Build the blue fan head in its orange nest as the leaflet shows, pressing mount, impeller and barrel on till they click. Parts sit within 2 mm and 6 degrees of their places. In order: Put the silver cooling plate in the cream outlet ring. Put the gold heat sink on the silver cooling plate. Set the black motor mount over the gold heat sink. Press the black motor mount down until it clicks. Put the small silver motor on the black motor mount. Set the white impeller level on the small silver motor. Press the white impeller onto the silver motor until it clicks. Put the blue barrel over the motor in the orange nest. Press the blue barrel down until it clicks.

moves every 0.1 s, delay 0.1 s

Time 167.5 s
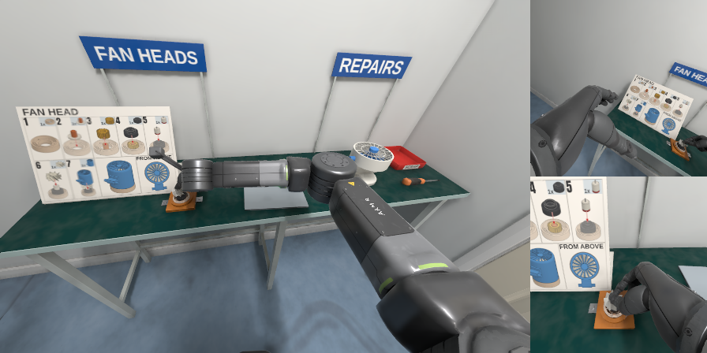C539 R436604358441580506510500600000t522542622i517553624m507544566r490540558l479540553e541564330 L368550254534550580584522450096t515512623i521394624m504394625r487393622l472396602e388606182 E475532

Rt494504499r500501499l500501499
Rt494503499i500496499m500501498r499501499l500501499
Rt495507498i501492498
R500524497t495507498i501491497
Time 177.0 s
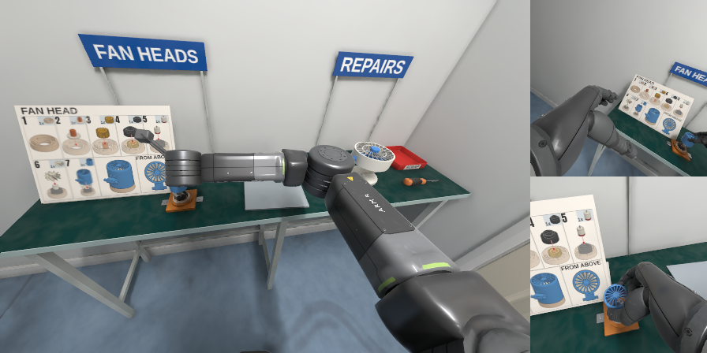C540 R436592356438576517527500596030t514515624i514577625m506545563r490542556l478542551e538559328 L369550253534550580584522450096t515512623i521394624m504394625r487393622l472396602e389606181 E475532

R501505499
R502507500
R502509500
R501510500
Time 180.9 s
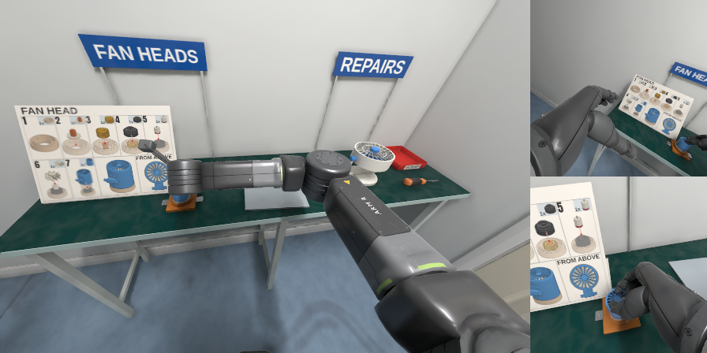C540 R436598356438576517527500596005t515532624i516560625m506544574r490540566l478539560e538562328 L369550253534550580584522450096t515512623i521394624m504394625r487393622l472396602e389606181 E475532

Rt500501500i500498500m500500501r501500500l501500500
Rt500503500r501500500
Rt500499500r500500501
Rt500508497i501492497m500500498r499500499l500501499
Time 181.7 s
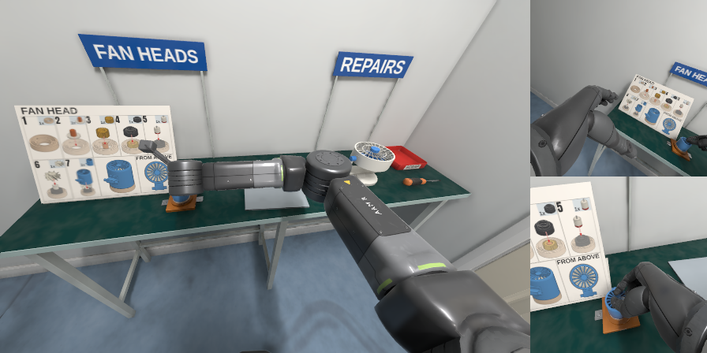C540 R436598356438576517527500596000t515537623i517554624m506544574r490540566l479540559e538562328 L369550253534550580584522450096t515512623i521394624m504394625r487393622l472396602e389606181 E475532

R502505499t501514495i502487494m500500497r500500497l501500497
R501507499t499495502i498507502m500500503r500500502l500500502
R501511499t499494502i499508502m500500502r500500502l500500502
R501515500i499507502m500500502r500500502
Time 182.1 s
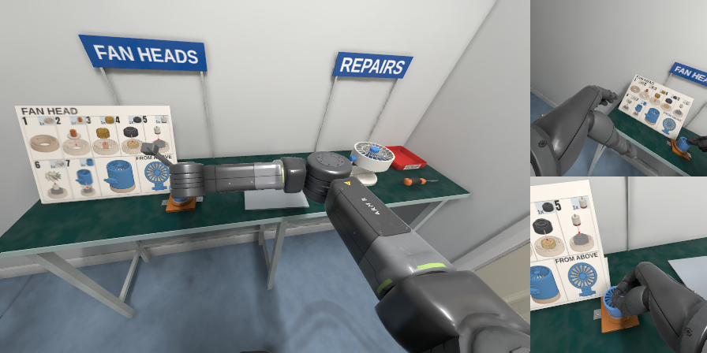C539 R436599356437576518527500596000t517541622i517553624m506544573r490540565l479540559e539563329 L369550254534550580584522450096t515512623i521394624m504394625r487393622l472396602e389606182 E475532

R500519500t498492502i499506502m500500501r500500501
R500523500t497493502r500500501
R500526500t498500500i499500500m500500499r500501500
R499526500t498506499i500494498m500500497r500500497l500500498
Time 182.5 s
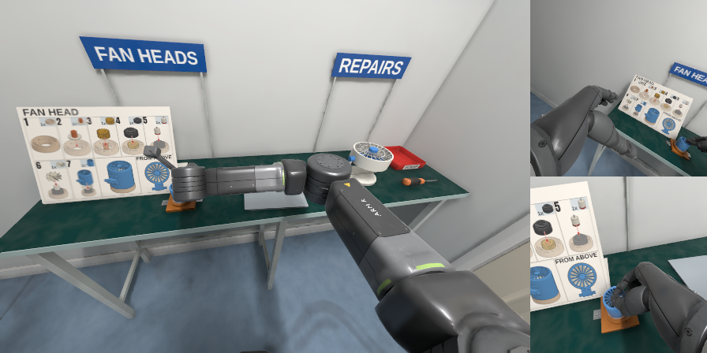C539 R436600357436574519527498596000t518541622i517553624m506544574r490540566l479540559e538565329 L368550254534550580584522450096t515512623i521394624m504394625r487393622l472396602e388606182 E475532

Rt499511497i501490496
Rt498512496i501489496m500500497r500500497l501500497
Ri501491496m500500497r500500497
R499526499t498508497i501493498m500500497l501501498
R499527498t497506498i501496499m500500497r500500497l500500498
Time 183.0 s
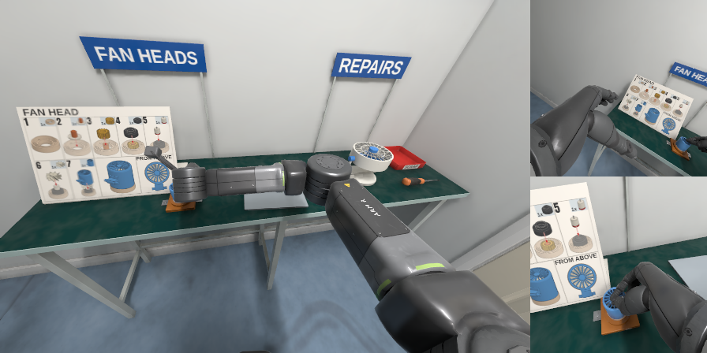C539 R436600357435574520527498596000t519541623i517551623m506544569r490540561l479540556e538565329 L368550254534550580584522450096t515512623i521394624m504394625r487393622l472396602e388606182 E475532

R499528498m500500497l500500498
Rt496505498i499497499m500500497r500501497l500500498
Ri499498500m500500497l500501498
Rt496504499m500500497l500501498
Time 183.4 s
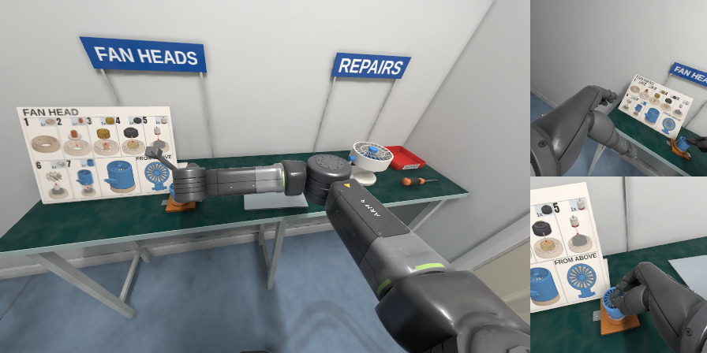C539 R436600358435574520527498596000t520541622i518551623m506544566r490541558l479540553e538565330 L368550254534550580584522450096t515512623i521394624m504394625r487393622l472396602e388606183 E475532

Rt497507498i500496499m500501498r500501499
R498524498
R498507498t496498500i499505501m500500502r500500501l500500501
R499489498t496481502i498521503m500497504l500499503
R499480498t496470502i498532503m500499509r500499506l501498507
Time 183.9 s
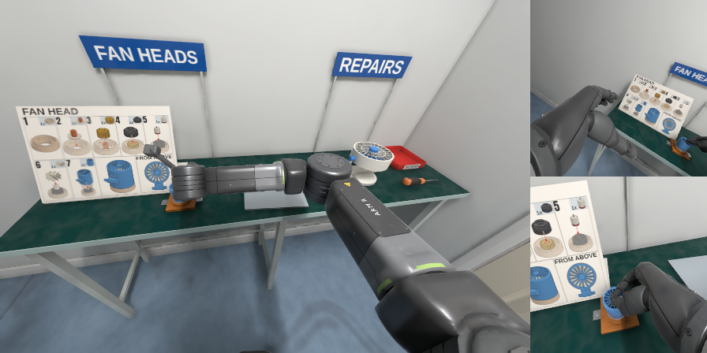C540 R437599356438576517527500596000t518537623i517556624m506544565r490541558l478541553e539563328 L368550254534550580584522450096t515512623i521394624m504394625r487393622l472396602e389606181 E475532

R502473499t497471501i498529501
R510474497t499483500i499515500m500501506
R518473496r500500502l500500502
R525471495t500498500i500501500r500500502
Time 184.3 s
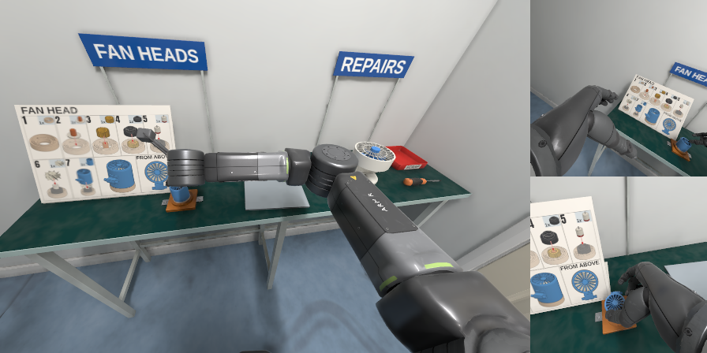C540 R440588355438576517527500596040t515509624i515584626m506543574r490540563l479539559e542557329 L369550253534550580584522450096t515512623i521394624m504394625r487393622l472396602e389606181 E475532

R528472494
R527475495r500500502
R523480495
R518485496
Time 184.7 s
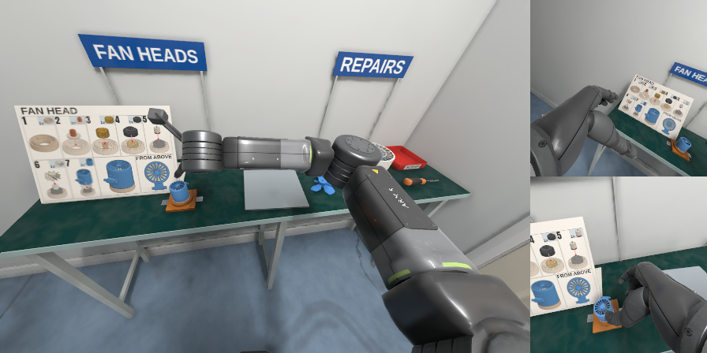C540 R450578353438576517527500596041t515508624i515585625m506543574r491540566l479539560e551552330 L369550253534550580584522450096t515512623i521394624m504394625r487393622l472396602e389606181 E475532

R513489498
R507494499
hold
R501500499
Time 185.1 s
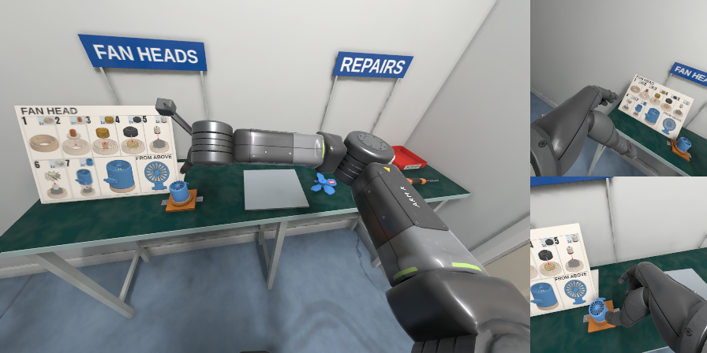C540 R453575352438576517527500596041t515508624i515585625m506543574r491540566l479539560e554551329 L368550253534550580584522450096t515512623i521394624m504394625r487393622l472396602e389606181 E475532

hold
hold
hold
hold
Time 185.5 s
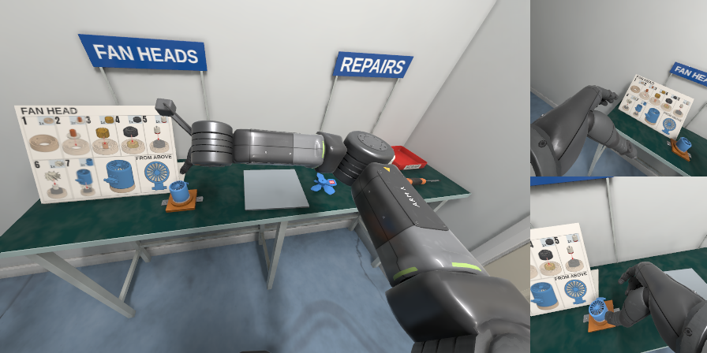C540 R453575352438576517527500596041t515508624i515585625m506543574r491540566l479539560e554551329 L369550253534550580584522450096t515512623i521394624m504394625r487393622l472396602e389606181 E475532

R501500500
hold
hold
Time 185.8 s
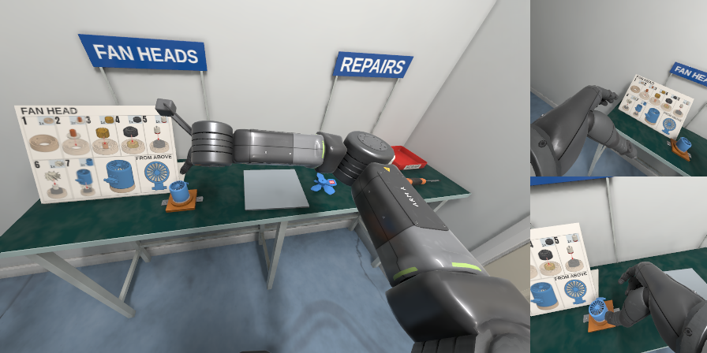C540 R453576352438576517527500596041t515508624i515585625m506543574r491540566l479539560e554551329 L369550253534550580584522450096t515512623i521394624m504394625r487393622l472396602e389606181 E475532

hold
hold
hold
hold
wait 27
done
